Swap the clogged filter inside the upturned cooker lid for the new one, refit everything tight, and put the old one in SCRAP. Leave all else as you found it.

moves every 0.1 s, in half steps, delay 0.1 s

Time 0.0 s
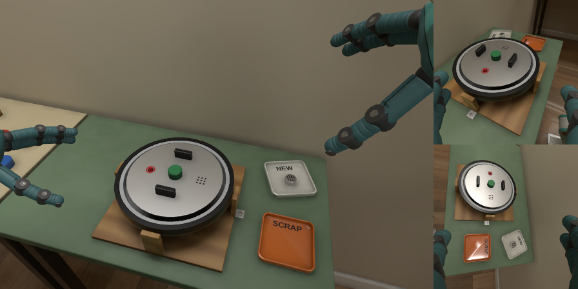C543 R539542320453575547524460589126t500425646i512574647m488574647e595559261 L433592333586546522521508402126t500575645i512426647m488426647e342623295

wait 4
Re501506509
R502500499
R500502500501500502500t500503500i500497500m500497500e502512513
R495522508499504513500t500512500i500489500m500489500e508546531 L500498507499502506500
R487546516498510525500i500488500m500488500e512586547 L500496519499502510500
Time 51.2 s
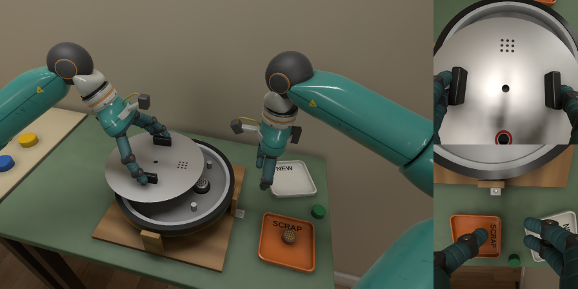C543 R531611346500600500514500599041t500470645i512529646m488529646e584567297 L469607356551586492484500401122t500570646i512431647m488431647e380595331

R591540493500486500500 L543516486501512497500
R589544494502486499500 L520512494499506498500
R589542494502488499500
R589544494500488500500
R582544494499488498500
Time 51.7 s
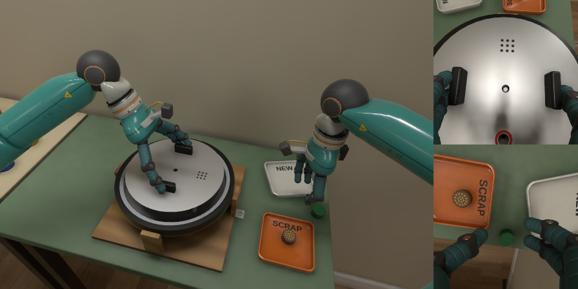C543 R556621344499600500502500600041t500470645i512529646m488529646e592566280 L478610353551585487476500403122t500570646i512431647m488431647e389596333

R557542496499492498500 Li500530504
R529538498500496500500
R510524501502498499500
R503508501
hold
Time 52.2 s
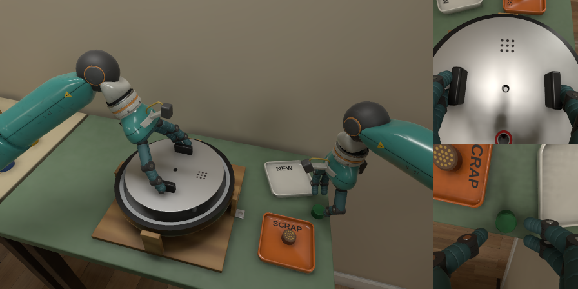C543 R567630344500600500496500600041t500470645i512529646m488529646e594566274 L478610354551585487476500403122t500570646i512431647m488431647e389596333

hold
R497518499 L500508500
R499536498t500504500i500497500m500497500 L499518498
R499540498t500500501i500500501m500500501 L499524498
R499532498t500505499i500496499m500496499 L498520501
R499518498t500499500i500501500m500501500 L500510500
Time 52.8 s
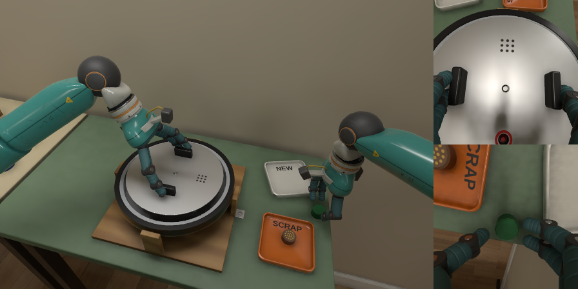C543 R567636344500600500496500600038t500472645i512528647m488528646e594567274 L478613353551585487476500403122t500570646i512431647m488431647e388598333

R500506500i500501500 L500502500
Ri500501500
Rm500501500
Rt500504500i500496500m500496500 L500500500t500470505i500523504m500528505
Ri500495500 Lt500490503i500507502m500509503
Rt500505500m500495500 Lt500501500i500499500m500499500
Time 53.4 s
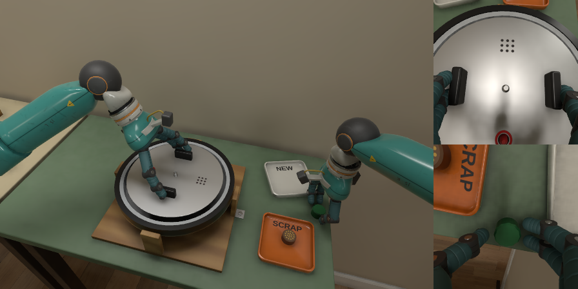C543 R566639344500600500496500600038t500472645i512527646m488528646e594568275 L478615354551585487476500403122t500571646i512431647m488431647e388599332

Rt500505500i500495500m500496500 Lt500502500i500498500m500498500
Ri500495500m500496500 Lt500502500i500498500m500497500
Rt500501500i500499500m500499500
Rt500512495i500491497m500490497 Lt500501501
Rt500524489i500483493m500481493
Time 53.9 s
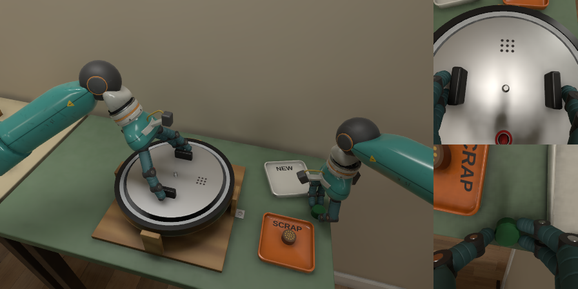C543 R566639344500600500496500600026t500478645i512521647m488522647e594568274 L478615353551585487476500403126t500574645i512428647m488427646e388599332

R500496500t500528486i500479491m500478491 L500498500
R500474500t500525488i500481493 L500478500t500499500
R500452500i500481493m500477492 L500456500
R500442500t500524489m500478492 L500448500t500501499
R500448500 L500454500t500501500i500499500
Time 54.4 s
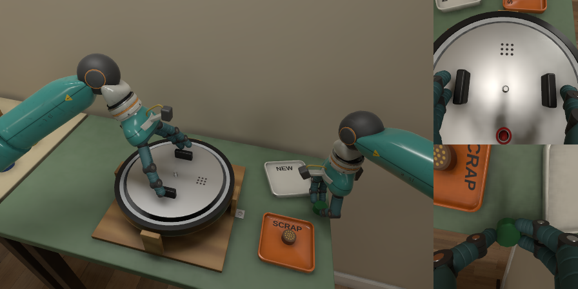C543 R567633343500600500496500600021t500481644i512519645m488521646e594567274 L478610354551585487476500403126t500574646i512428647m488427647e389596333

R500468500t500523489i500482493 L500470500i500498500
Rt500523490m500479492
Rt500522490i500483494 Lm500499500
Rm500480492
R496498501500498500500 L496500501
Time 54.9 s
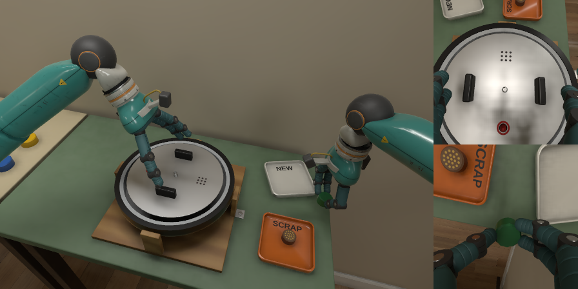C543 R567626343500600500496500600021t500481644i512518645m488521646e594565273 L478604353551585487476500403126t500576646i512426647m488426647e390592334

R478488503500492500500e497496509 L479496504501496502500
R457476507500486500500t500521491i500484494m500480493e493496522 L457490511501490502500
R433464510500480500500 L434484519500486500500
R416456510498476501500 L415480524500484500500
R408450512498474501500 L407476525500482500500
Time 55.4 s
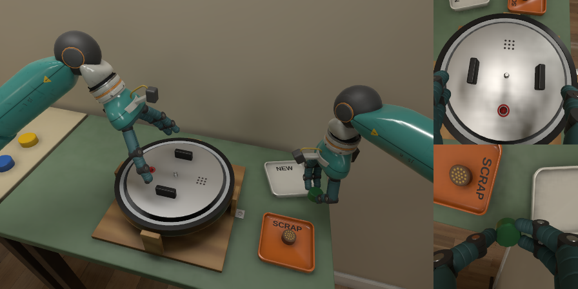C543 R558621345500600500487500599022t500481644i512519646m488521646e593565278 L470602356551585491482500402126t500576646i512426647m488426647e383591333

R408450512500472500500m500481493 L407478525500480500500
R406454513500472500500t500520491 L408478524500480500500
R403458513500472500500 L408478524501482502500
R402470514500470500500 L408478524498482501500
R399482513500468500500e448500570 L413480523498482501500
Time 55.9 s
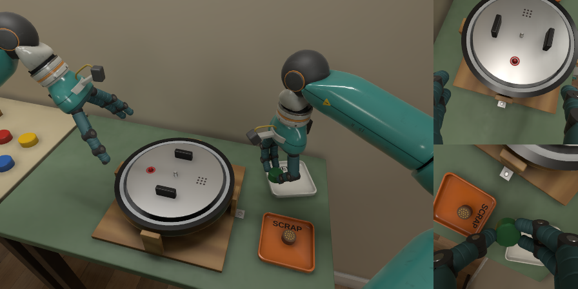C543 R533609348500600500462500593022t500481644i512518646m488521646e585567296 L445595362552585500500501400126t500576646i512426647m488426647e365589326

R397492514500468500500 L431484519500486500500
R397496514500470500500 L451488513500490500500
R397500514499470503500 L476494506500494500500
R397500514499468503500
R397502514500468500500 L501500502
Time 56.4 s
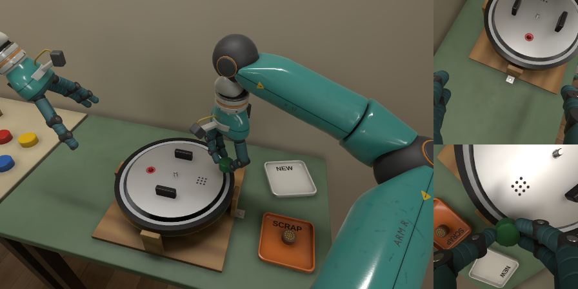C543 R505606351500600500437500578022t500481644i512518646m488521646e568568314 L428591366552585506511500401126t500576646i512426647m488426647e355586321

R402502514502470499500e421496547
R423506510501478502500
R449508507501486502500
R478510503501492502500
R494504502
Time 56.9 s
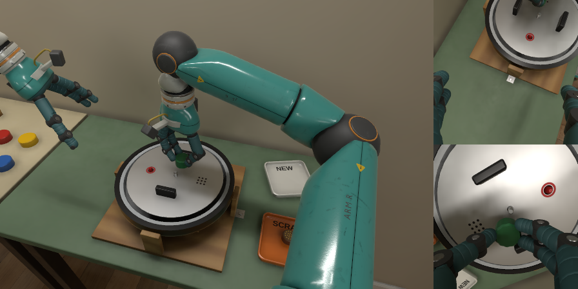C543 R483607354500600500421500561022t500481644i512518646m488521646e550569325 L428592367552585506512500401126t500576646i512426647m488426647e355586321

hold
hold
R495502492
R489506486
R487508484
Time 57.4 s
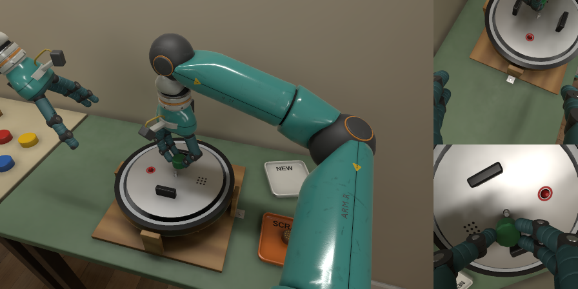C543 R482608354500600500420499560022t500481644i512518646m488521646e549569326 L428592367552585506512500401126t500576646i512426647m488426647e355586321

R491510489
R496510493
R499510498
R500510500
R500510500
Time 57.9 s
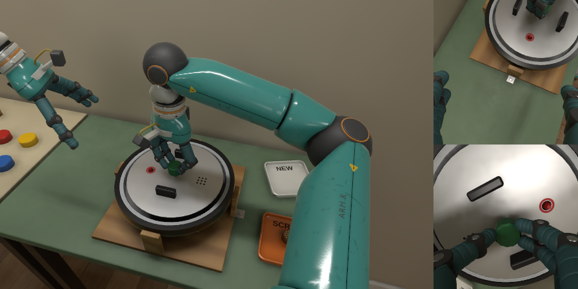C543 R480611351500600500420499560022t500481644i512518646m488521646e549571326 L428591367552585506512500401126t500576646i512426647m488426647e355586321

R500506500
hold
Rt500520492m500480492
hold
hold
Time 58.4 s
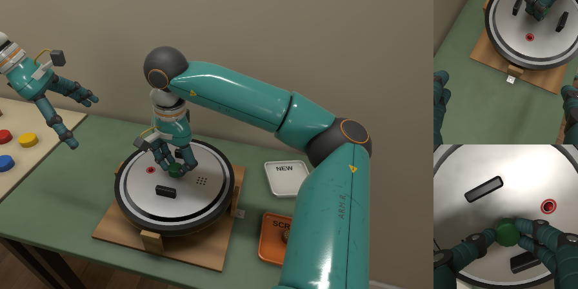C543 R480612351500600500420499560022t500481644i512518646m488521646e549571326 L428591367552585506512500401126t500576646i512426647m488426647e355586321

R501506502499506498500
R499510503499514498500i500486495m500481493
R499510503500530500500
R501504502500546500500t500519492m500482493
R501500502500568500500i500487495
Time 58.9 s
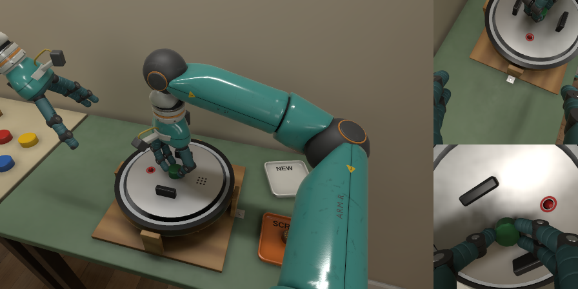C543 R479613352500600500427500569022t500480645i512518646m488521646e549572326 L428592367552585506512500401126t500576646i512426647m488426647e355586321

R500500500498586501500i500487496m500483494 L500500500
R502500499498602501500t500519493e505490497
R503500501498612501500
R502500499499618498500
R502502499497618499500t500517493i500488496m500484494
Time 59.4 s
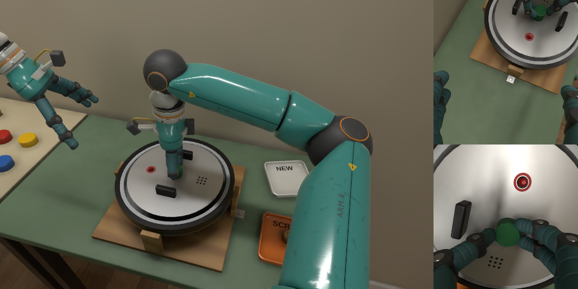C543 R479613352499600500500500600022t500480645i512518646m488521646e549570326 L428592367552585506512500401126t500576646i512426647m488426647e355586321

R503502498498620501500t500516494m500485495e501484497
R503500498498620501500t500515494i500489496m500486495
R503502498497618499500t500514494i500490496
R503502498497618499500t500514495i500491497m500487496
R503502498497618499500
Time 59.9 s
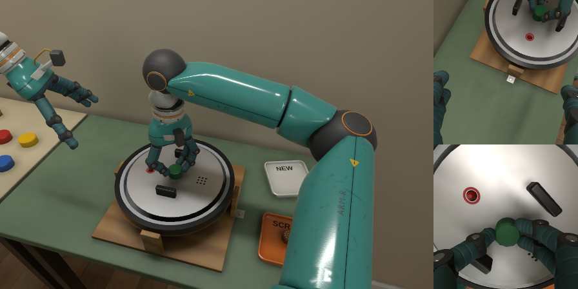C543 R479613352500600500589500547022t500480645i512518646m488520646e549567325 L428592367552585506512500401126t500576646i512426647m488426647e355586321

R502500496498618501500t500516494i500491497m500487496
R502500496498618501500e502484496
R502502496497618499500 Le504506502
R502502496497618499500
R501502497497618499500e502488496
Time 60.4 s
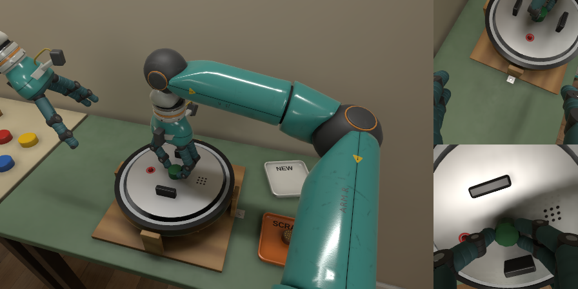C543 R479613353500600500583500444022t500480645i512518646m488520646e549564325 L428591367552585506512500401126t500576646i512426647m488426647e355586321

R501500497498616501500
R501502497498618501500
R501502497498618501500
R501500497499618498500e498484497
R499502498499618498500
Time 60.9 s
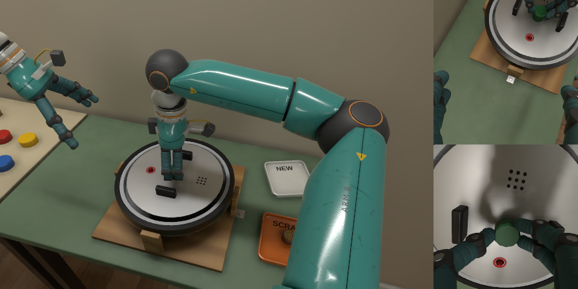C543 R480614352500600500489500401022t500480645i512518645m488520646e550562324 L428591367552585506512500401126t500576646i512426647m488426647e356587321

R500502500498616501500
R500500500498610501500e503482493
R500500500498598501500
R500502500500562500500
R501502502500524500500
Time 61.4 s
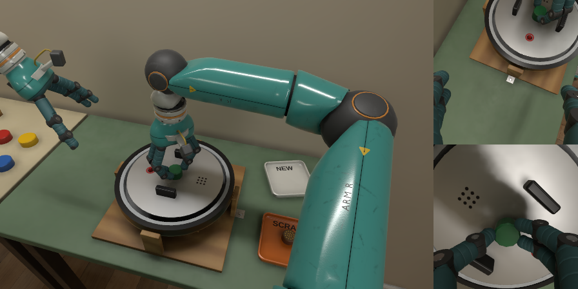C543 R480614352500600500410500457022t500480645i512518646m488520646e550557323 L428591367552585506512500401126t500576646i512426647m488426647e356587321

hold
hold
R499500503t500507498i500496499m500493498
R499500503500498500500t500499500i500499500m500499500
R499502503500494500500t500498500i500501500m500501500
R499502503500490500500t500497500i500502500m500503500
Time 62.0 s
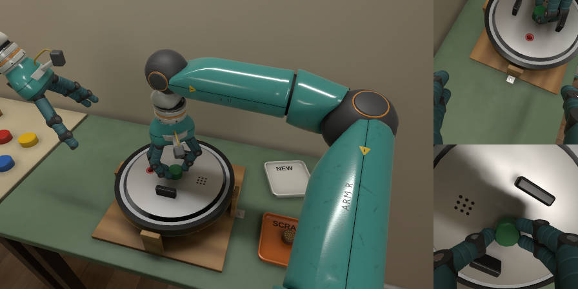C543 R480613352500600500406500466025t500479645i512519646m488521646e549557323 L428591366552585506512500401126t500576646i512426647m488426647e356587321

R499500503500482500500t500497500i500504500m500504500
R499500503500470500500t500495500i500505500m500505500
R498500501500448500500i500506500m500502500
R500500500502424499500m500501500
R500500500503402501500i500502500
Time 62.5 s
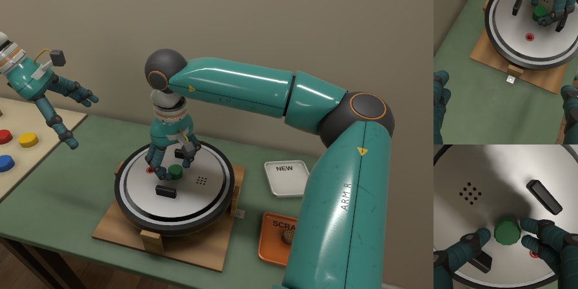C543 R480614352500600500422500438036t500473645i512525646m488526646e549558323 L428591367552585506512500401126t500576646i512426647m488426647e356587321

R498500501501390502500
R498502501500386500500e496512505
R497502499502382499500
R499500498502382499500
R499498498502382499500
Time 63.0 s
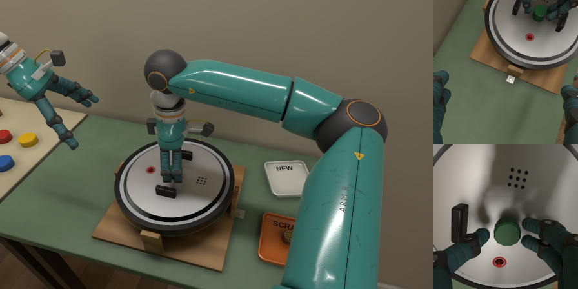C543 R479614352500600500513500401037t500472645i512527646m488526646e549562324 L428592367552585506512500401126t500576646i512426647m488426647e356587321

R500500500502384499500e499510503
R498500501500384500500
R499500498500382500500
R499502498500382500500
R499500498503382501500e501506502
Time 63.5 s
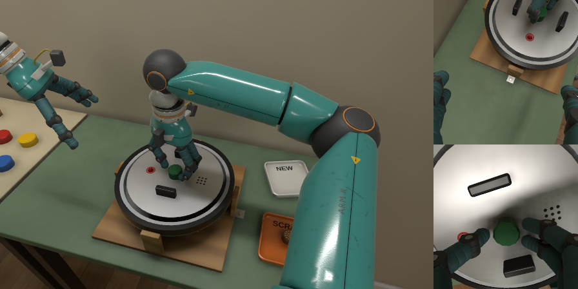C543 R479614352500600500593500464037t500472645i512527646m488526646e549565325 L428591367552585506512500401126t500576646i512426647m488426647e356587321

R500500500503384501500
R502500499500384500500
R501500497500384500500
R499500498502382499500
R500500500502382499500e498502501
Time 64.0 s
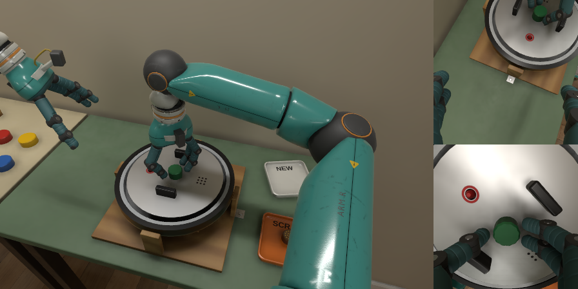C543 R479614352500600500576500565037t500472645i512527646m488526646e549568326 L428591367552585506512500401126t500576646i512426647m488426647e356587321

R500500500500384500500
R503500501500384500500
R503502501502384499500
R500500500503384501500 L500500500
R500500500500392500500
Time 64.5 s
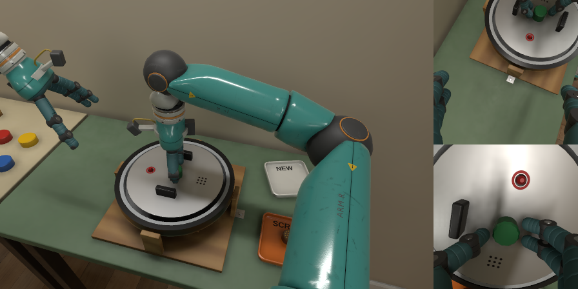C543 R479614352500600500479500598037t500472645i512527646m488526646e549570326 L428592367552585506512500401126t500576646i512426647m488426647e356587321

R500500500500408500500
R500500500500444500500
R500500500
R500500500500496500500
hold
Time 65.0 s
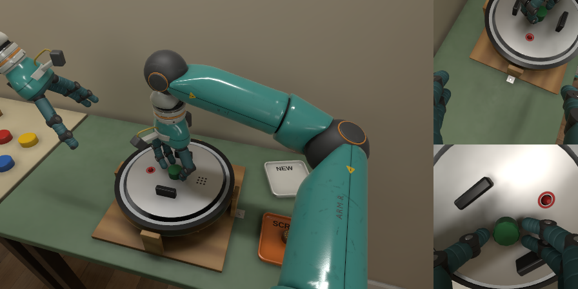C543 R480614352500600500431500572037t500472645i512527646m488526646e549572326 L428591367552585506512500401126t500576646i512426647m488426647e356587321

hold
R502502499500502500500t500504500i500497500m500497500
R502504499500504500500t500505500i500496500m500496500
R502504499500508500500
R500502500500514500500t500504500i500496500m500496500
R500500500500528500500i500496500m500496500
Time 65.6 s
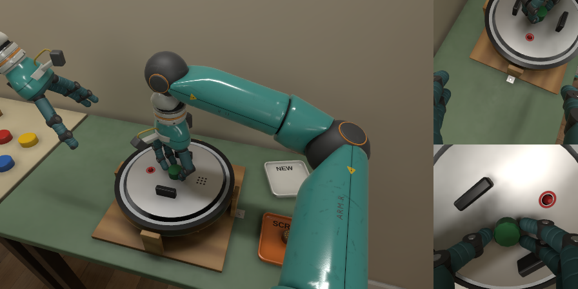C543 R480614352500600500433500574029t500477645i512524646m488523646e549573326 L428591367552585506512500401126t500576646i512426647m488426647e356587321

R500500500500544500500t500503499i500498500m500498500
R500500500500570500500t500515494i500490497m500489496e499486498
R500500500498594501500t500526487i500481493m500480492
R498500501498606501500t500527487i500480492m500480492
R498500501500612500500t500525488m500481493
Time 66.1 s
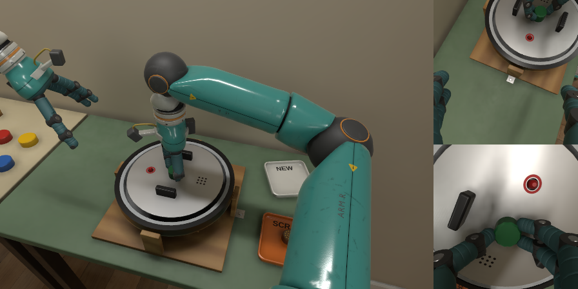C543 R480615352500600500479500598022t500480644i512520646m488519646e549571326 L428591367552585506512500401126t500576646i512426647m488426647e356586321

R498498501500612500500t500524489i500481493m500482494
R499498503500612500500t500523490i500482494m500483494
R499498503498612501500e499482498
R499498503498612501500t500522490i500483494m500484494
R501498502500614500500t500522491i500484494m500485494
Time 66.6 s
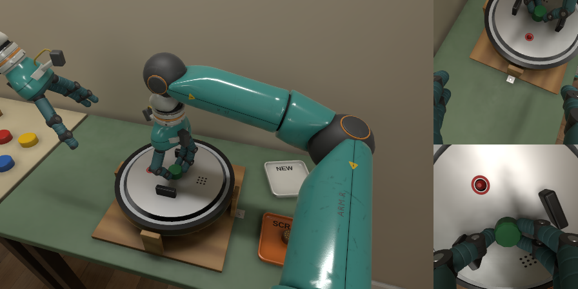C543 R479615352500600500572500569021t500481644i512520646m488519646e549569326 L428592367552585506511500401126t500576646i512426647m488426647e356587321

R501498502500614500500t500521492m500485495
R501498502498612501500i500485495m500486495
R503498501497612499500t500520492
R503498501497614499500t500519492i500487495m500488495
R503498501499612498500t500517493i500488496m500489496e499482496
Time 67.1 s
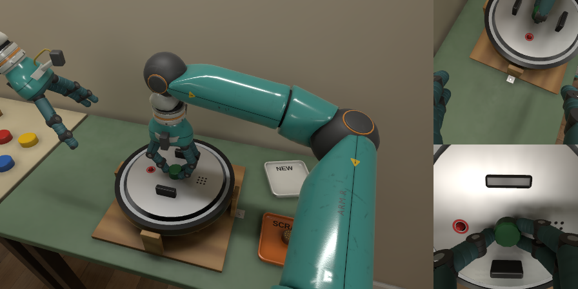C543 R479615352500600500596500473022t500480645i512520646m488519646e549566325 L428591367552585506512500401126t500576646i512426647m488426647e356587321

R504498499500612500500t500516494i500489497m500490497
R504498499500614500500t500515495i500490497
R503500498497612499500t500514495m500491497
R503500498497612499500i500491497
R503500498497612499500t500513495i500492497m500492497
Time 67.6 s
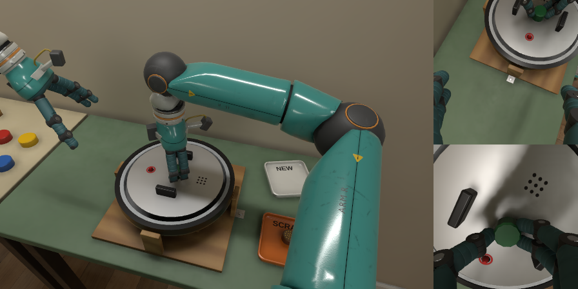C543 R479615353500600501525501403023t500480645i512520646m488519646e549563324 L428591367552585506512500401126t500576646i512426647m488426647e356587321

R503500498498612501500t500512496e499482496
R502500496498612501500m500493498
R502498496497610499500
R502500496497606499500m500492497
R502500496498594501500
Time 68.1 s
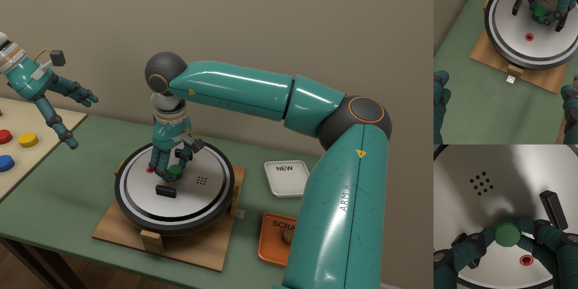C543 R480615353500600500430500428023t500480645i512520646m488520646e549560323 L428591367552585506512500401126t500576646i512426647m488426647e356587321

R501498497498560501500
hold
hold
hold
R501500497500498500500t500506498i500495499m500495499
R499500498500494500500t500501500i500500501m500500501
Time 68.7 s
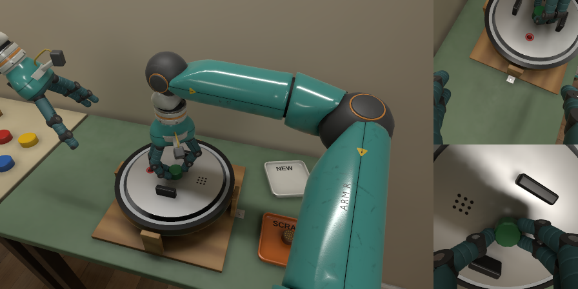C543 R480615353500600500406500466023t500480645i512521646m488520646e549559323 L428592367552585506512500401126t500576646i512426647m488426647e356587321

R499498498500484500500t500498500i500502500m500502500
R499500498500470500500t500497500i500503500m500503500
R499500498500446500500t500497499i500504499m500504499
R500500500501420502500t500497500m500504500e503506501
R499500503501400502500i500501500m500503500
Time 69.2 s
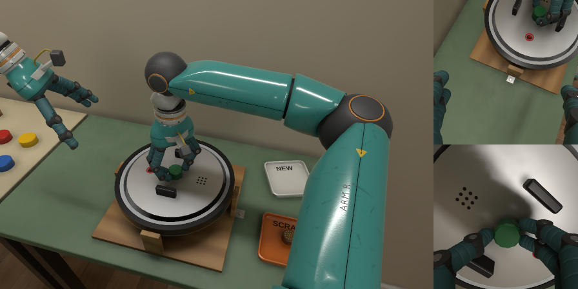C543 R480615352500600500416500445029t500477645i512524646m488523647e549559323 L428591367552585506512500401126t500576646i512426647m488426647e356587321

R499500503502390499500t500498500
R498502501502384499500t500498500i500501500
R499500498502382499500t500498500i500501500m500501500
R499500498500382500500e503508501
R500500500500382500500
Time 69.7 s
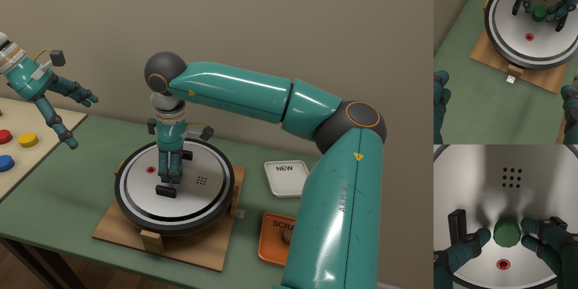C543 R480615352500600500501500400035t500474645i512526646m488526647e549563324 L428592367552585506512500401126t500576646i512426647m488426647e356587321

R498498501501384502500t500499500
R499500498503384501500
R499502498502384499500
R499500498502382499500
R500500500500382500500e503506501
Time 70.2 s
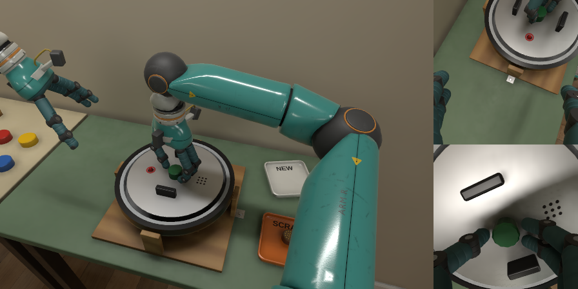C543 R479615352500600500589500453037t500472645i512526646m488526647e549566325 L428591367552585506512500401126t500576646i512426647m488426647e356587321

R501500497500382500500
R500498500502384499500
R499500498502384499500
R500500500500384500500
R502500499500382500500e504508499
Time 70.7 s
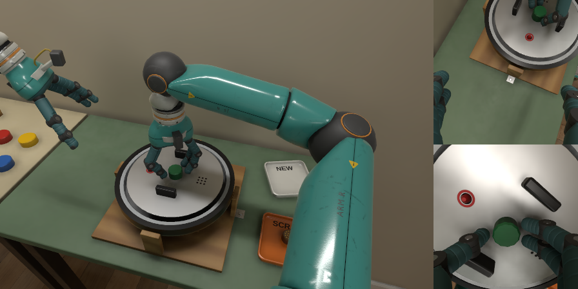C543 R479615352500600500583500556037t500472645i512526646m488526647e549569326 L428591367552585506512500401126t500576646i512426647m488426647e356587322

R502500499501382502500
R502500499503384501500
R501500502502384499500
R500500500502384499500e498506501
R500502500500392500500
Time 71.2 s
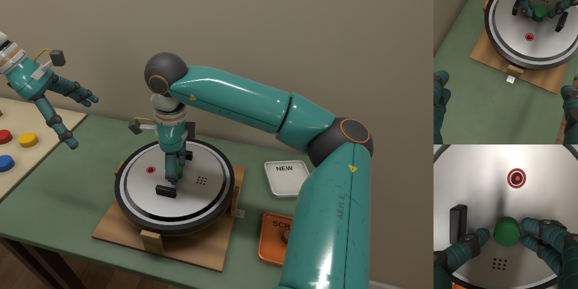C543 R480614352500600500490500599037t500472645i512526646m488526647e549571326 L428591367552585506512500401126t500576646i512426647m488426647e356587322

R500500500500406500500
R503502501500442500500
hold
R500500500
hold
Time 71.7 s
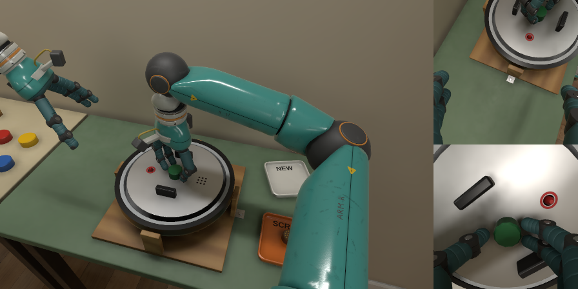C543 R480615352500600500431500572037t500472645i512526646m488526647e549573326 L428592367552585506512500401126t500576646i512426647m488426647e356587321

Rt500503501i500497501m500496500
Rt500504501i500496501m500495500
R497500499500502500500t500505500i500496500m500495500
R497500499500508500500t500502500i500499500m500499500
R500500500500514500500t500510497i500493498m500493498
R500500500500528500500t500519492i500486495m500486495
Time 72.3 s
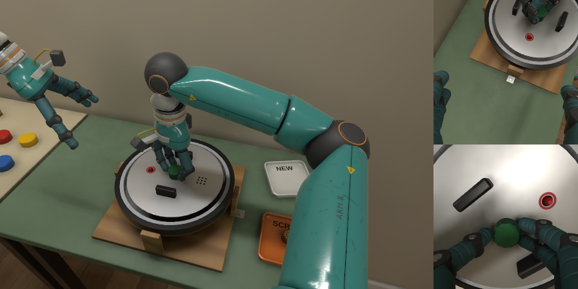C543 R479615352500600500433500574029t500477646i512522647m488522647e549573326 L428591367552585506512500401126t500576646i512426647m488426647e356587321

R500498500500544500500t500518493i500487496
R498498501500570500500t500516494
R498498501500594500500m500487496e499484498
R500498500498608501500t500515494m500488496
R500498500498610501500i500490497
